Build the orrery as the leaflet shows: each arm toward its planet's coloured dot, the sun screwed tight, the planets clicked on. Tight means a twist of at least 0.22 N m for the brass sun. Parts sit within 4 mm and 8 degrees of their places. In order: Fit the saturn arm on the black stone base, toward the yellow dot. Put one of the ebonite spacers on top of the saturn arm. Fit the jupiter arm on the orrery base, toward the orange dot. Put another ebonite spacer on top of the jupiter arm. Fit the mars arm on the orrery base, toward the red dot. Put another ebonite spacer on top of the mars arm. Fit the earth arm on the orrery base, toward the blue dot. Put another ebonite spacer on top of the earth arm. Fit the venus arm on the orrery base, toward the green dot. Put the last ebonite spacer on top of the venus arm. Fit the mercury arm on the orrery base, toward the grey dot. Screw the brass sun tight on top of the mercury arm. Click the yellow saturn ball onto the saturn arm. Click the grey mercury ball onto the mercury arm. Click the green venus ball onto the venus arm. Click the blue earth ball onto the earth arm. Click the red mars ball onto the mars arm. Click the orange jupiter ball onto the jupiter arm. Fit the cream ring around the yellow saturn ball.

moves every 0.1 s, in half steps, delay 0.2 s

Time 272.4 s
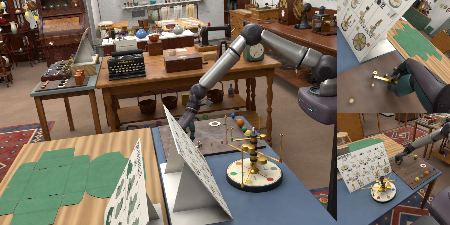C521 R507677605508599488418500443009t515529624i515561625m506544574r490540566l479539559e590570646

R504458496t501512497m500500497r500500497l501501498
R513424487500496500500m500500497l501501498
R524394470502490500500i501489496m500500497r500500497l500500498e536422467
R541380453502482500500m500500497r500500497l500500498e546412463
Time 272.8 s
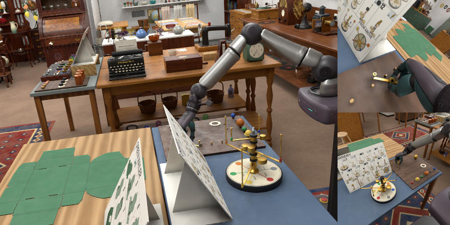C521 R508674605508599488418500443008t515530624i516561626m506544570r490540562l479540555e591567645

R552376438500476500500e551412460
R561380428500472498500t502512497m500500497r500501497l500501498e554418464
R565384423500470498500e556426464
R567384419500470498500m500500497l500501498
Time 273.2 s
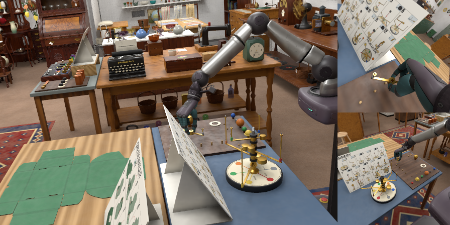C521 R513656598509599490423500436007t515530624i515561625m506544566r490540559l479540553e599553640

R567386421500470500500
R570388417500470500500m500501498r499501499l500501499
R574396413500468500500
R580408406500464498500
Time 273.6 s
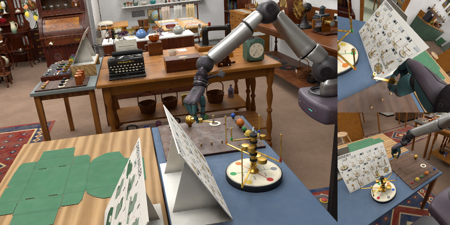C521 R523638585510599491435500424008t515530624i515561625m506544563r490541557l478541551e608542635

R583420400500462498500r500502499
R589438394500460498500
R593454389500458500500
R598474385500456500500
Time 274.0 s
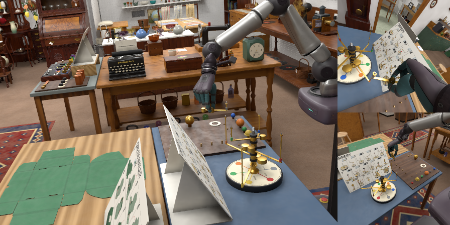C521 R536623571512599494450501413008t515530624i515561625m506545563r490543556l478542551e615536630

R598490383498456500500
R600504383498456498500
R598512383498456498500
R587520398500462500500
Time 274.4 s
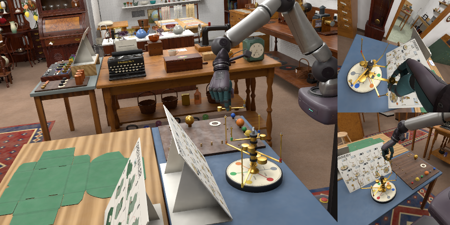C521 R550619553513599497471501404008t515530624i515561625m506545563r490543556l478542551e617534625

R567526423500470500500
R545524451500482500500
hold
R511508491498496500500
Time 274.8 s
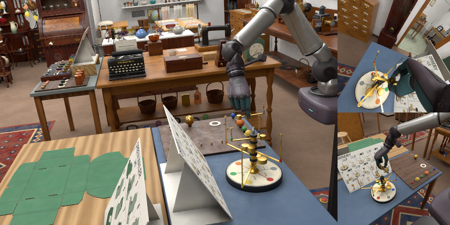C521 R563622537514599500491501400008t515530624i515561625m506545563r490543556l478542551e614536620

hold
hold
hold
hold
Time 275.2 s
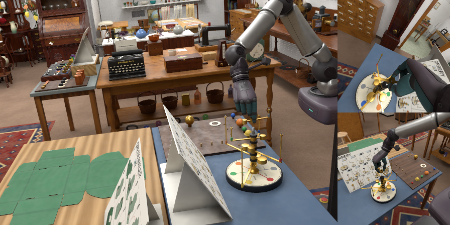C521 R565623535514599499494500400008t515530624i515561625m506545563r490543556l478542551e613536620

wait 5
R502500506
hold
hold
hold
hold
R502508502502504500500
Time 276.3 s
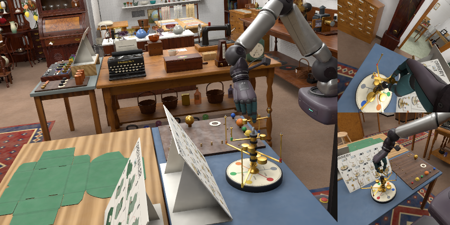C521 R565623535514599499494500400008t515530624i515561625m506545563r490543556l478542551e613536620

R502514502502508500500
R502520500502510500500
R502522500500510500500
R502522500500508500500
R502522502
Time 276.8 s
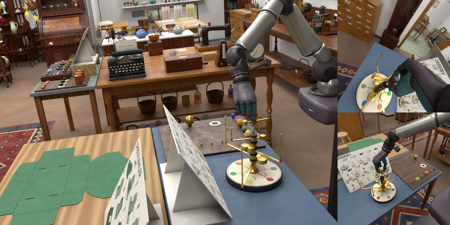C521 R565625535514599500490501400008t515530624i515561625m506545563r490543556l478542551e613536620

R502526502
R502532502
R502538502
R502540502
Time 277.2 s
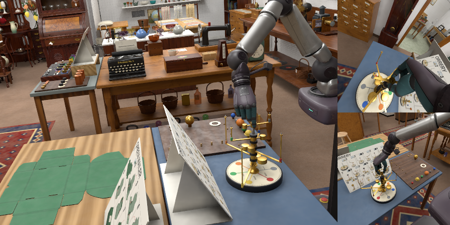C521 R565629535514599499487501401008t515530624i515561625m506545563r490543556l478542551e612537619

R502530502t503512496i502490497
hold
hold
hold
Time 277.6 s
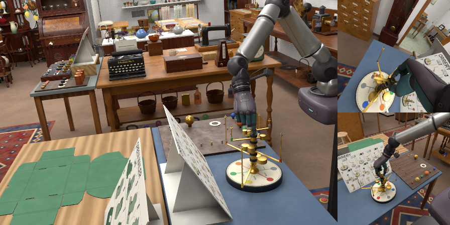C521 R565635535514599499487501401008t516530624i516561625m506545563r490543556l478542551e609539619

hold
Rt501506499i500495499
Rt500500501i500499500
Rt500498500i500502500
Rt500496500i500504500
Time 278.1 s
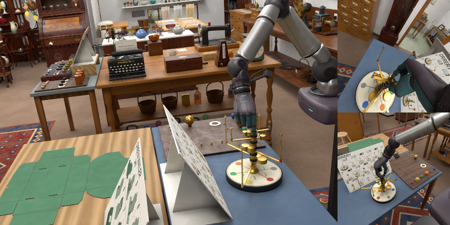C521 R565635535514599499487501401009t516530624i516561626m506545563r490543556l478542551e609539619

Rt500491499i500511499m500500502r500499502l500499501
Rt500491500i500511500m500497504r500496504l501497503
Rt500495500i500507500m500499506r500499505l500499504
Ri499502500m500500506r500499503l500499503
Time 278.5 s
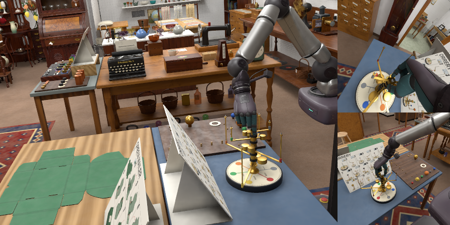C521 R565635535514599499487501401018t515523624i516568625m506545564r490543557l478541551e609539619

R500490504m500500506r500501505l500499505
R500474504m500500505
R500460502m500500502l501500504
R502456502m500500502r500500502l501500502
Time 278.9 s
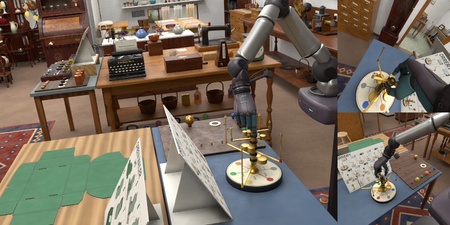C521 R565634535514599499488501401023t515520624i515573625m506544571r490541562l478539557e609539619

R504464502
R502478502r500499501
Rr500499501
hold
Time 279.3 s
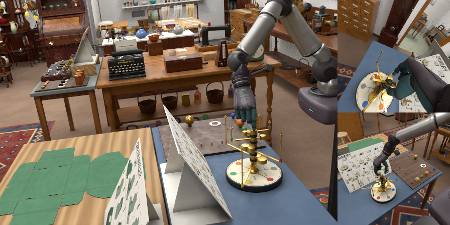C521 R565628535514599499487501401023t515520624i515573625m506543574r490541565l479539559e613536619

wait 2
Rt500499500i500502500m500500501
Rt499493502i501510502m499501512
Rt499481502i503520502m498512533
Rt500473499i507526499m497541547
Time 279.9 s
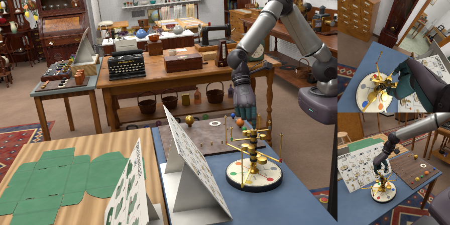C521 R565627535514599499487501401024t515520624i515574625m506543574r490540566l479539560e613536619

Rt501475497i506519498m499554539
Ri506513497m502550518
Rt500493498
Rm502512499
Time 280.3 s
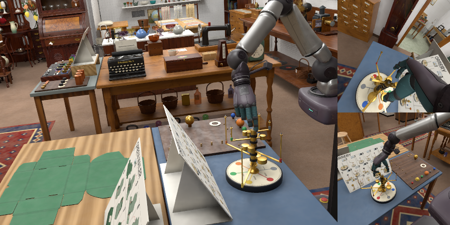C521 R565627535514599499487501401088t515492624i521602625m504587625r490540566l479539560e613536619

hold
R502500506t500510501i500493501m500494499
R498500530500500502500t500517502i500484501m500488500
R494500563500502502500t500516501m500488500
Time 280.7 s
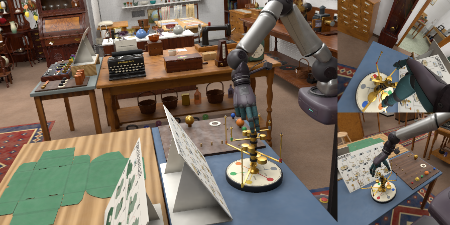C521 R565627535514599499487501401096t515490623i524604625m506604625r490540566l479539560e613536620

R489500601500502504500t500507500i500489500m500487500
R485500629500504504500t500505500m500495500
R482502646500504504500m500495500
R483502654500504504500t500506500m500499500
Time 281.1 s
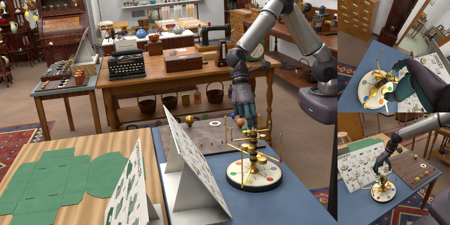C521 R564627545513599499487501401069t515505624i524588625m506590625r490540566l479539560e616535626

R479504656500502504500t500509500i500497500m500497500r500500498l500501498
R477506654500502504500t500502500i500499500m500499500r499500500l500501500
R470510652500502506500t500497500m500499500r500500501
R464516651i500501500r500500501l500500501
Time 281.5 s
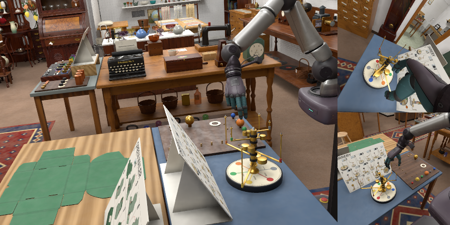C521 R559628571510599499485500401058t515512625i524585625m506587625r490540565l479539558e623533636

R458520649502504504500
R452524646502504504500
R448530644502504504500
R442534640500502506500
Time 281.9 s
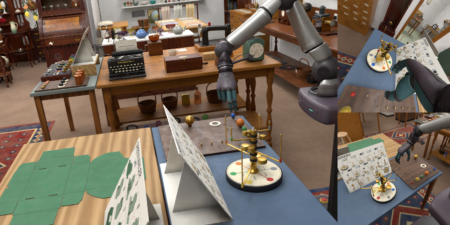C521 R554630592508600499483500401063t515508624i524586625m506587625r490540566l478540559e624536644

R435538637500502504500
R431542631500502504500
R427548627502504504500
R422550624502504506500
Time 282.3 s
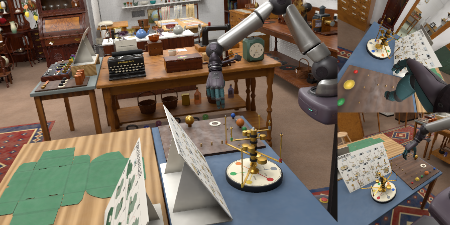C521 R544635613505600499482500402064t515508624i524586625m506587625r490540566l478540559e619543653

R420552620
R418554618500502504500
R416556618500502504500
R418556618502504504500
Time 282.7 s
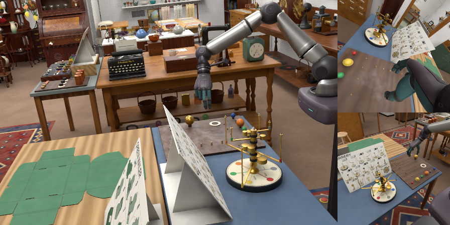C521 R532642633503600499480500402064t515508624i524586625m506587625r490540566l478540559e610555660

R420558614502504506500
R427560603
R447564576
R471564544
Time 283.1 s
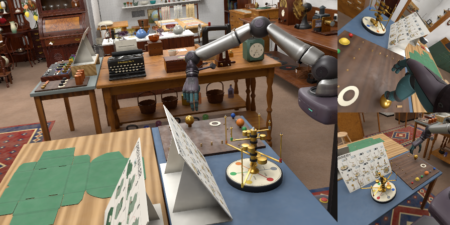C521 R518651651501600499478500402064t515508624i524586625m506587625r490540566l478540559e600572665

R489546517
R498526506
hold
hold
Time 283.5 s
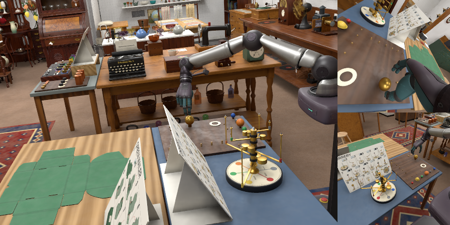C521 R513660658500600499478500402064t515508624i524586625m506587625r490540566l478540559e596582665

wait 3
R502500498
R502500496
R502500494
hold
hold
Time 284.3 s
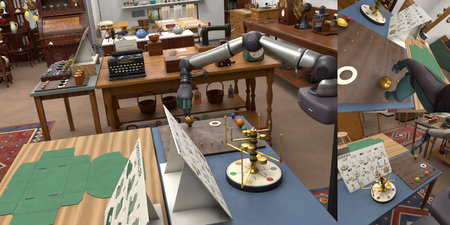C521 R513660658500600500478500402064t515508624i524586625m506587625r490540566l478540559e596582665

hold
hold
R502514500
R502530500
R502544500
